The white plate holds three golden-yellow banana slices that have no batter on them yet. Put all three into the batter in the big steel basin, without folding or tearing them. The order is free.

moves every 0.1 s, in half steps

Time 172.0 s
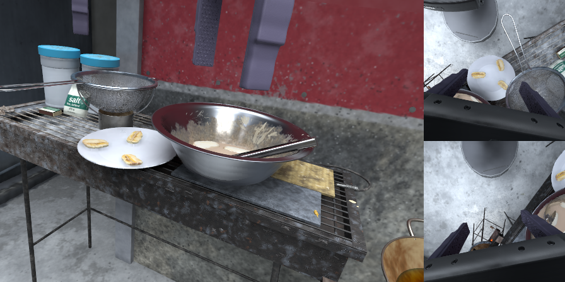C523 R509512321500600500461500592110e451437259 L438512397500600500461500592110e380435337

R499498497 L499498497500500500460
L500514500502496501460
L501538503506490502460
R498500499 L501564503507482503500
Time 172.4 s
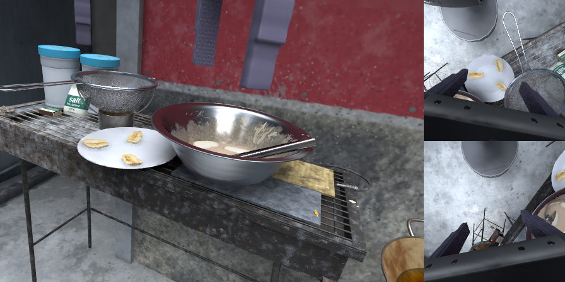C523 R509512321500600500461500592110e452437259 L439518398498600502456497590107e381435337

L505584504512476503500
L506594507514472503460
L504598506514470503460e530496523
L503600508514472501463e535498531
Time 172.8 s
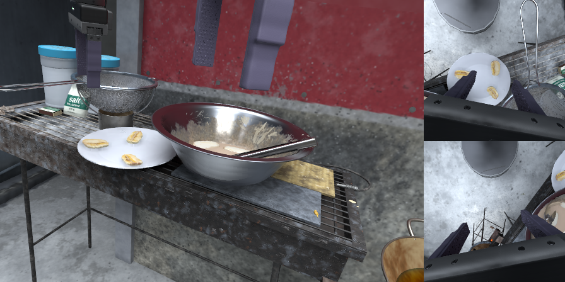C523 R509512321500600500461500592110e451437259 L440536399494599510440489579076e386434342

L504598512516472502500
L502596516517474500500
L501592520515478500500
L502578518512482498500
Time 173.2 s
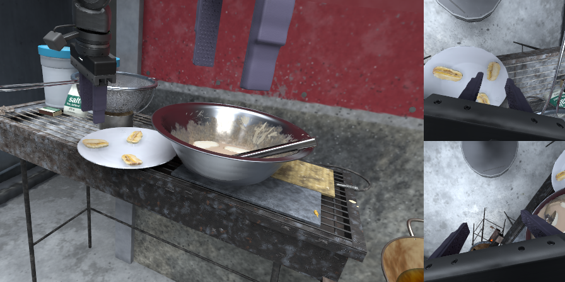C523 R509512321500600500461500592110e451437259 L440560403489597520426479563048e392436359

L505558515510486497500
L505534510508492497500e460554611
L502512505
L500500500
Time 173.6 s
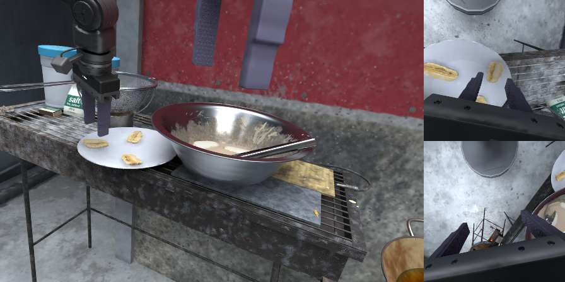C523 R508512321500600500461500592110e451438259 L441567406489597523422478559048e385445381

hold
hold
hold
hold
L497496497
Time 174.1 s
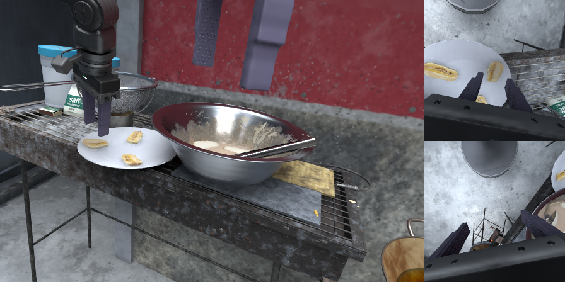C523 R509512321500600500461500592110e452438259 L441567406489597523422477559048e385445381

hold
hold
hold
L498514506501498498500
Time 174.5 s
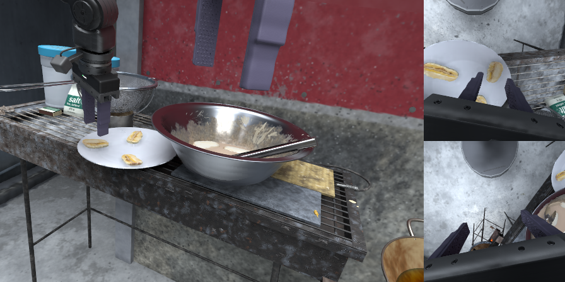C523 R509512321500600500461500592110e452438259 L441566405489597523422477559048e385445380

L496532509503498499500
L496540511503498499500
L496540511503498497497
L497534507
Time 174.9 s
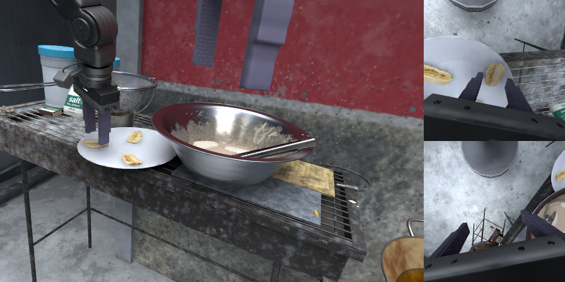C523 R509512321500600500461500592110e451438259 L440575408490596525421477557048e384452390

L499524504
L497510501502500501496
hold
L498498499500500500497
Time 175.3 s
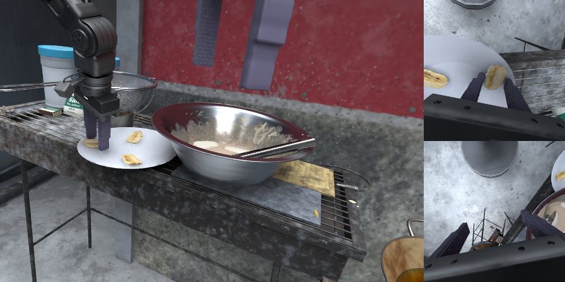C523 R509512321500600500461500592110e451438259 L440578409490596526421477556043e385455394

hold
L499500497500500500497
L499500497
L499500497500500500497
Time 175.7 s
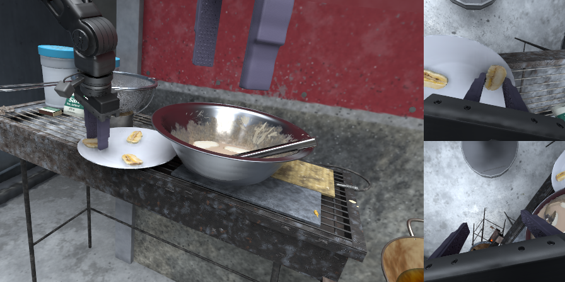C523 R509512321500600500461500592110e452438259 L440578409490596525421477557038e385455394

hold
hold
hold
L504480491501500498500e496484483
L512458485501500496500e496466462
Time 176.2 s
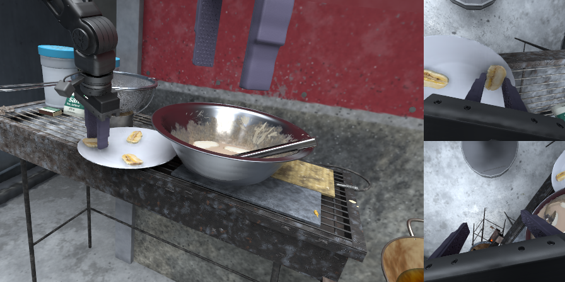C523 R509512321500600500461500592110e452438259 L441577409490596525421477557035e385454392

L524438484502498494500e500452440
L534424485501498492500e507446423
L545420490501496492500e517446414
L556424494502496490500e530454413
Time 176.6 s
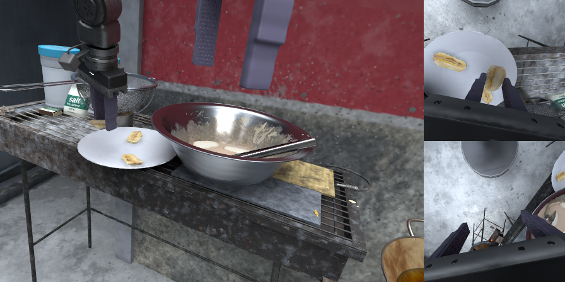C523 R509512321500600500461500592110e452437259 L446563406494596527419480555035e387443376

L566426500503498488500
L569430504502496490500e503500499
L576440504502496490500e487532570
L577454507502496490500e497546594
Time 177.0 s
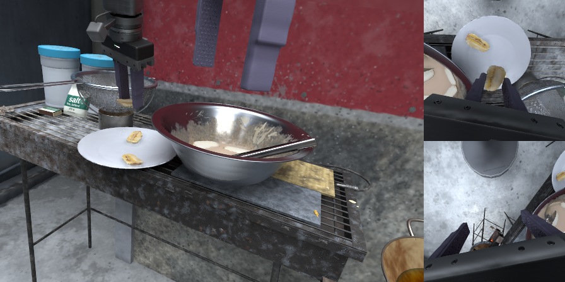C523 R509512321500600500461500592110e452438259 L462548407501596528416485553035e389442374

L570468508501496492500e515546583
L559484504502496494500e524540563
L532494500
L510498497
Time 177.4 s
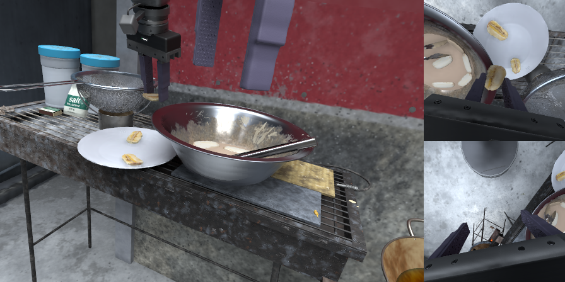C523 R509512321500600500461500592110e451437259 L476542408505596529414489550035e393450388

hold
hold
L523504502500494496500
L548514504500486494500
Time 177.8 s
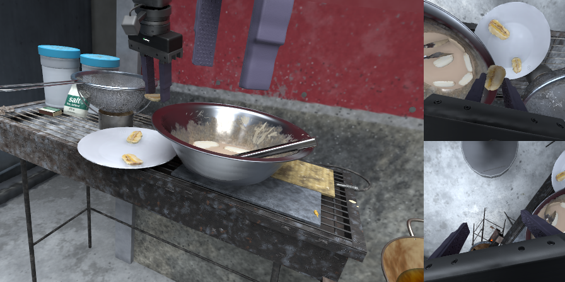C523 R508512321500600500461500592110e451437259 L478542409506595529413490548035e394451390

L571524506500480496500e571542537
L583532507502478494500e590536518
L586540506503478493500e593534504
L583546507503480493500e589542503
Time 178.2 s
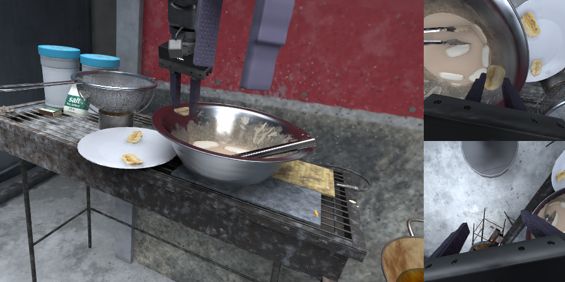C523 R509512321500600500461500592110e451437259 L496550411504595531406493534035e412460395

L582552509503482493500e589546498
L582556509503484493500e584552494
L583558507501484492500
L579558507501484492500
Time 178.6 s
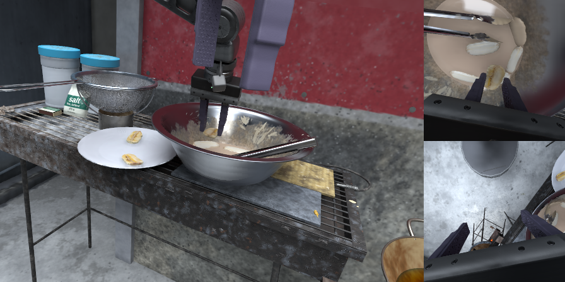C523 R509512321500600500461500592110e451438259 L514563413503595532402497520035e431472395

L564558506503486493500
L548558504502488494500
L527548502500490494500
L512534503500492494509
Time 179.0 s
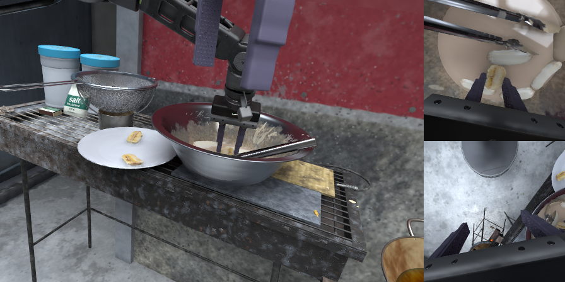C523 R509512321500600500461500592110e451438259 L525575414503594533401500511035e443484392

L504516501
L498504499
hold
hold
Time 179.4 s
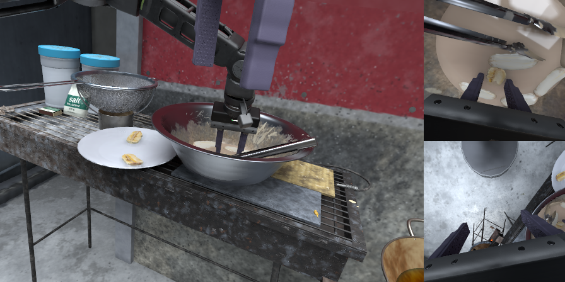C523 R509512321500600500461500592110e451438259 L526578415504594534400501509044e443485392

hold
L491474496504500501500
L479448494508500501504e483468500
L460430493511500500500e467442496
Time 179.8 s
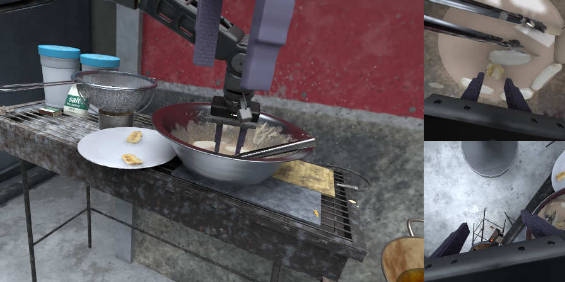C523 R509512321500600500461500592110e451438259 L524572414504593537400501509044e441481392

L441424496510498502500e455424489
L429424496508498501500
L418428496508498501500
L412436493507498503500
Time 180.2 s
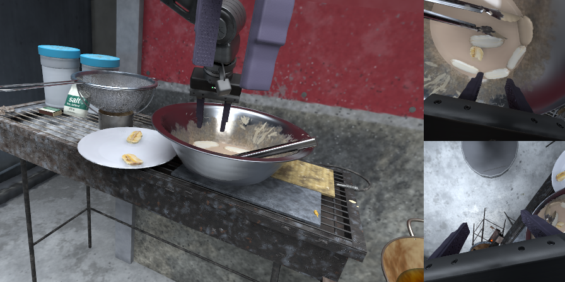C523 R509512321500600500461500592110e451437259 L511558414504590543400500509048e428463390

L409442490507498503500
L404448488507498505500
L400456486505498504500
L398466486503498503500
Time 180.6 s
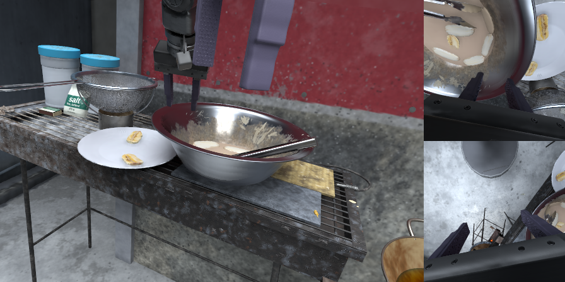C523 R509512321500600500461500592110e451437259 L489545411502588548400498508048e411449383

L396478487504498501500
L395496489504498501500
L398516496506498502500
L421546514509498499500
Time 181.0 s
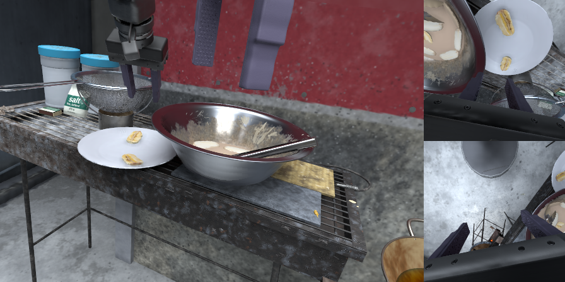C523 R509512321500600500461500592110e452437259 L469544409501586551400497507048e394440372

L446572528510500497500
L470584533512500498500
L487582533513500499500
L497568529512500498500e545542561
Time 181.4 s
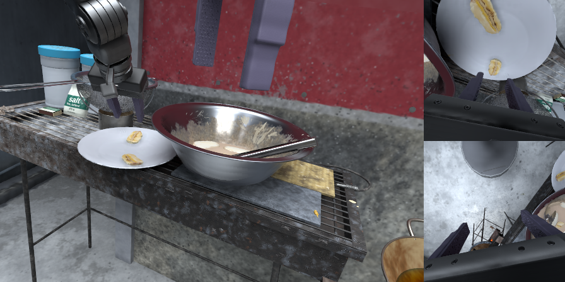C523 R509512321500600500461500592110e452437259 L459562416502581559400498506048e400445379

L498550521510500497500
L498524510
L499506502
hold
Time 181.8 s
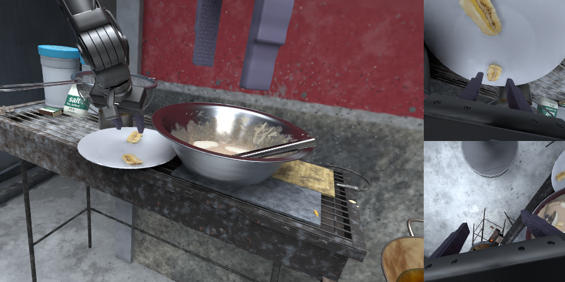C523 R509512321500600500461500592110e451438259 L458569419503578562400499506048e404450386

hold
L500510511
L500524522500498500500
L500532526
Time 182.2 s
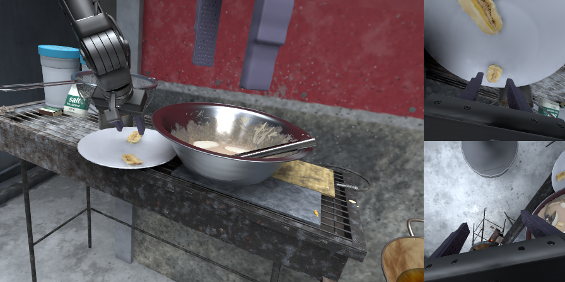C523 R509512321500600500461500592110e451438259 L458571421503578562400499506048e406452388

L502532527501500498497
L502526522501500498496
L499518514
L498508506
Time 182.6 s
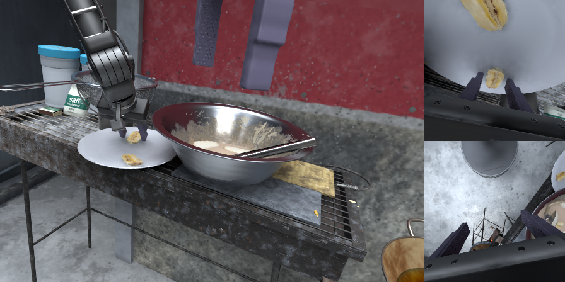C523 R509512321500600500461500592110e451438259 L459577427503578562400499505048e408456393

L499502502
L500498500500500500497
L499498497
L499498497500500500497
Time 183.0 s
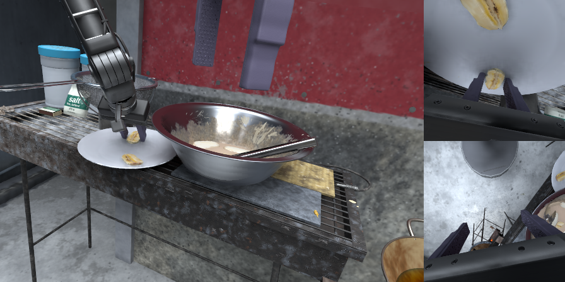C523 R509512321500600500461500592110e451438259 L459578428503578562400499505041e408457393

hold
L499498497500500500497
hold
L499498497500500500497
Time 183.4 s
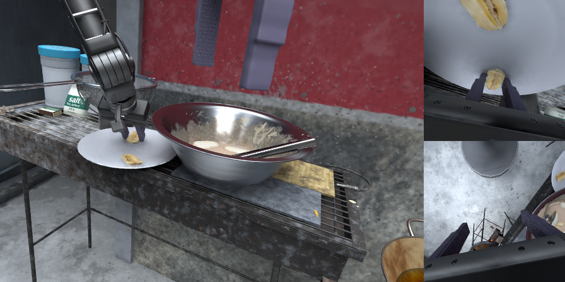C523 R509512321500600500461500592110e451438259 L459578427502578562400499505035e408457393

hold
L500496496
L497486481
L492472465
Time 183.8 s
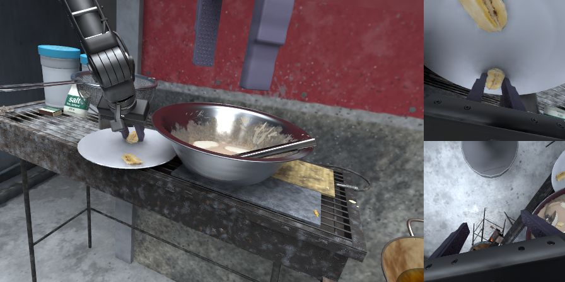C523 R509512321500600500461500592110e451438259 L459578427502579562400499505033e408456392

L485458451496498499500
L475446443490496498500
L468436440484494498500
L466430446477492499500
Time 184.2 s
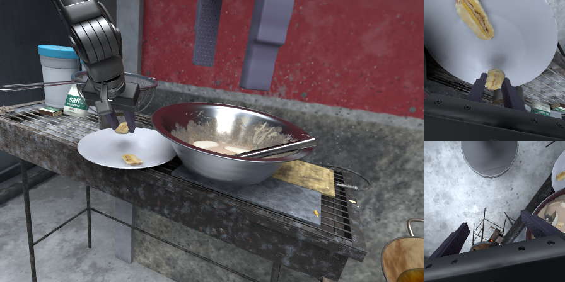C523 R509512321500600500461500592110e451438259 L455568416502581558400500503033e399445380

L480422458475488499500
L504420467477486498500
L542430480486488499500
L570446491493490502500
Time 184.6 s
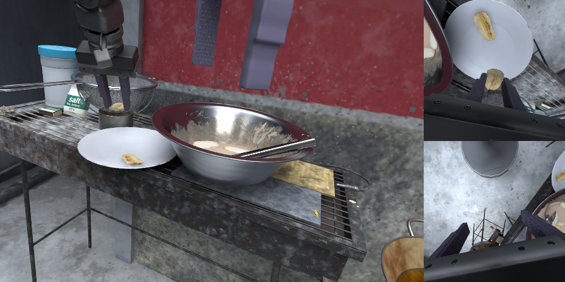C523 R508512321500600500461500592110e452438259 L456550407500590544400503494033e389439367

L584462501497492501500
L587474504502494501500
L576484504504496500500
L559492502504498500500
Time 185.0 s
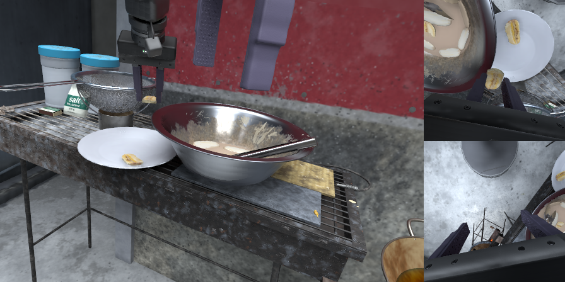C523 R509512321500600500461500592110e451438259 L472544408496590543401501489033e401444378

L532494502
L511496500
hold
L499500497501500498500
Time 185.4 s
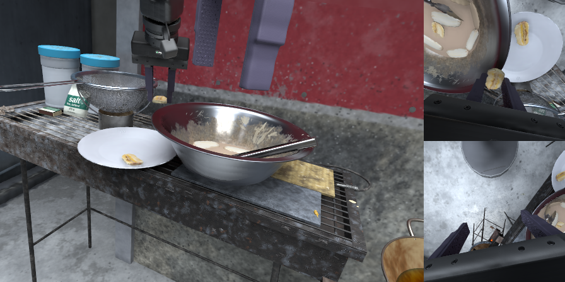C523 R509512321500600500461500592110e451438259 L478544409496589545401501488033e405446380

hold
L498498499
L502496501
L523498502
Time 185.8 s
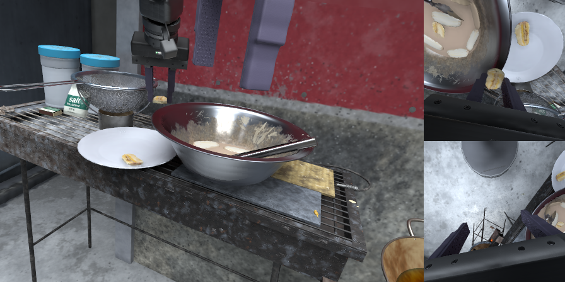C523 R509512321500600500461500592110e451438259 L478544409496589545401502488033e405446380

L547502506497498501500
L567516509496492500500e564546538
L579534512494490500500e582554532
L580552510494490500500e589550509
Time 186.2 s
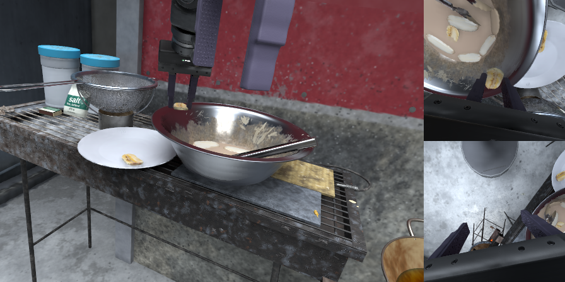C523 R509512321500600500461500592110e451437259 L492548411494591541401501483033e418455387

L575562506496492499500e587550498
L569570504496494499500
L562576501496494499500
L547578495496494499500
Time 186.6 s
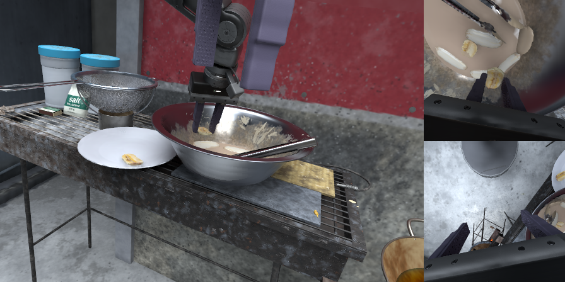C523 R509512321500600500461500592110e451437259 L508563413491592537403499477033e436468387

L533572494496496499500
L517554496498496499500
L505536498498498499509
L501518498
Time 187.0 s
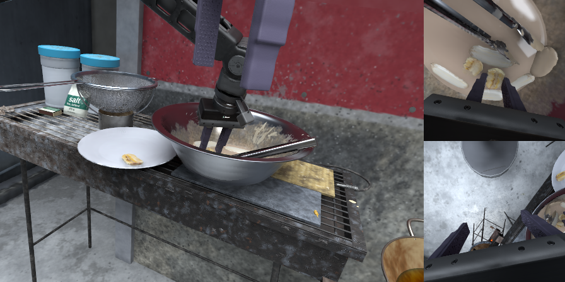C523 R509512321500600500461500592110e451437259 L513576412489593535403498474033e443477387

L498504499501500498500
hold
hold
hold
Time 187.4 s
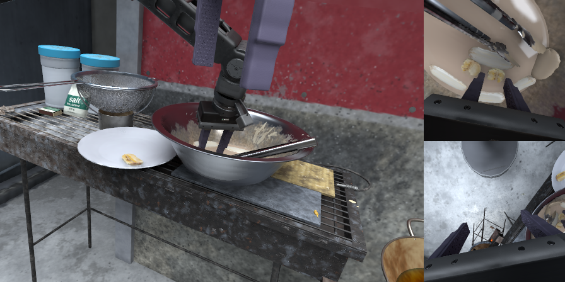C523 R509512321500600500461500592110e451437259 L513577412490593535403499474042e443477387

hold
hold
L497474492495496496500
L490448487488492491510
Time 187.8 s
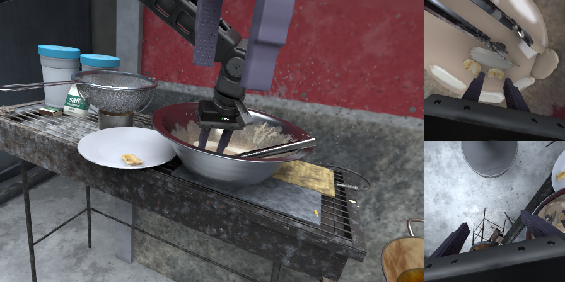C523 R509512321500600500461500592110e451437259 L513575412490594533404500473042e442475387

L476426484485490490500e448454516
L460416482485488490500e434446515
L446416479485488490500
L433420478482490491500
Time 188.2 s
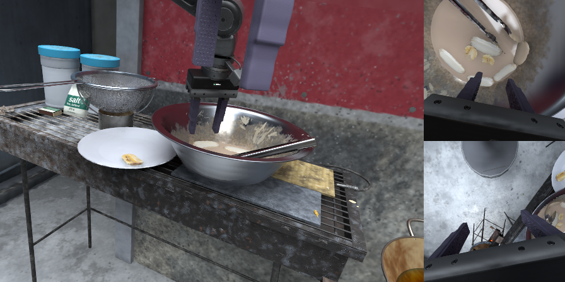C523 R509512321500600500461500592110e451437259 L505558408497597523406505465052e428463389

L422430475480490492500
L414444473478488491500
L407460470476488490500
L401476467474488490500
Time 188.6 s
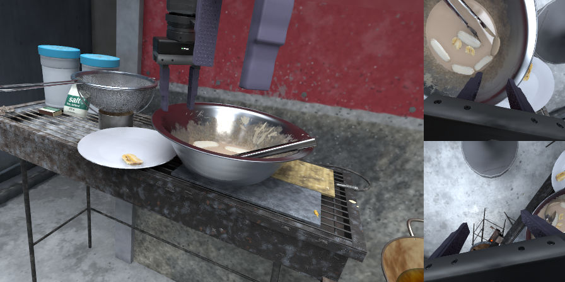C523 R509512321500600500461500592110e451437259 L487546402504600507410506457052e406449384

L399492467472488489500
L401508467470486488500
L410532473469484486500
L425554483471482486500
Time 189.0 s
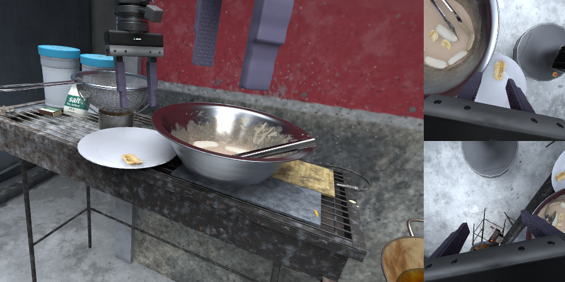C523 R509512321500600500461500592110e452437259 L469546396513599490415506448052e390440372

L457572500477482489500
L489582513482484491500
L507572514483488493500
L513550511487490495500
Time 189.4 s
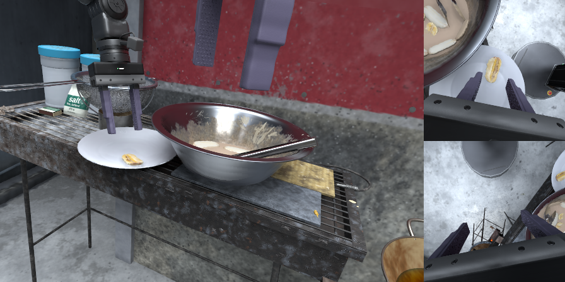C523 R509512321500600500461500592110e452437259 L462564397524594474423502436052e391445381

L507524505
L500506500
hold
L499498497500500500500
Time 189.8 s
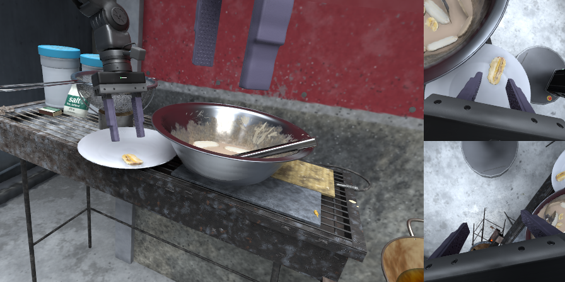C523 R509512321500600500461500592110e451437259 L463568398526593473425502434052e393447384

L501500498
L503514493500502500500
L508528486500504500500
L509536482501504498500
